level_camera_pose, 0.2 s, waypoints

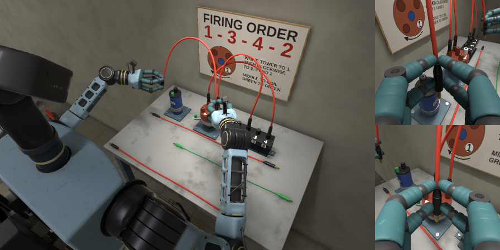R 68 591 650, -15 26 95, 99 -1 16, 1, tips 18 -9 132, 19 8 131, -19 11 131, -19 -13 131. L -156 591 827, 98 19 -3, -3 4 -100, 0, tips 18 8 132, 19 -9 132, -19 -10 131, -19 13 131. Base. Camera 799, -5 72 69, 100 7 0
R517648413485526595599499516001t500500500i500500500m500500500r500500500 L461648457598519497497504400000t500500500i500500500m500500500r500500500 B500500500

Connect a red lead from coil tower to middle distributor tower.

R514648427489505599599498511000t500520490i500473484m500473485r500527485 L468645463600500505504506400000t500480489i500528484m500525486r500475487
